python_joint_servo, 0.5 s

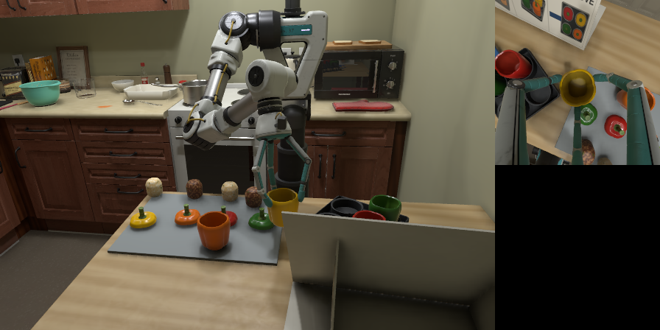R joints 38 19 -42 115 29 -106 156, 610 -63 125, 40 12 -91, -19 -96 -21, 72, tips 0 -41 199, 36 21 199, -38 22 200. Torso joints 454. Base. Camera 1356 -89 544, -91 -7 -40, -5 100 -4
arm.servo_j([0.671, 0.327, -0.735, 2.004, 0.514, -1.848, 2.725])
arm.gripper.move(0.072)
arm.move_thumb(0.000, -0.041, 0.199)
arm.move_index(0.036, 0.021, 0.199)
arm.move_middle(-0.038, 0.022, 0.200)
torso.move(0.454)
base.move(0.000, 0.000, 0.000)

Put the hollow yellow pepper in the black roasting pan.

arm.servo_j([0.733, 0.245, -0.800, 2.047, 0.666, -1.861, 2.524])
arm.gripper.move(0.057)
arm.move_thumb(0.000, -0.032, 0.198)
arm.move_index(0.022, 0.013, 0.197)
arm.move_middle(-0.025, 0.014, 0.198)
